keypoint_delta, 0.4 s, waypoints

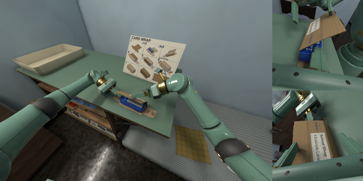R 16 357 342, -83 52 20, 46 45 77, 104. L -97 404 367, 82 30 -49, -52 0 -86, 0. Base. Camera 456, 0 70 71, 100 0 0

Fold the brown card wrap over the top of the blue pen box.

R485529476510516515499490497 L500504500500503500500503500 B500500500
